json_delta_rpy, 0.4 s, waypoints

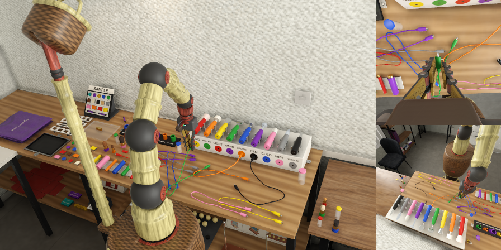R 565 128 157, 0 0 -100, 0 -100 0, 12. Base. Camera -702 -670 1319, 70 44 -57, 46 -88 -11

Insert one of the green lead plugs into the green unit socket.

{"arm": {"position": {"x": 84.2, "y": -9.0, "z": -77.0}, "rotation": {"roll": -0.1, "pitch": -0.8, "yaw": 0.0}, "grip": 0.00}, "base": {"forward": -0.1, "left": 0.0, "turn_left": 0.0}}
